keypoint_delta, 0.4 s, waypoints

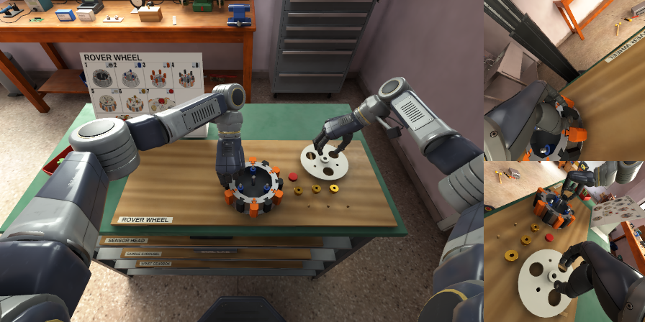R 285 554 473, -1 100 0, -100 -1 1, 38, tips 15 20 125, 24 73 125, 6 73 125, -10 40 66, -21 39 59. L -47 554 363, 2 100 0, 1 0 100, 9, tips 15 -29 124, 15 -62 125, 7 -45 62, -10 -43 56, -22 -41 51. Base. Head 0 52. Camera 637, 0 79 61, 100 0 0

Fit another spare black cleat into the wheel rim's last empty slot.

R498500501503499498503501498t500500500i500500500m500500500r500501499l500500499 L500510500500501492500501510t502480493i503519493m500500500r500501500l501500501 B500500500 E505498
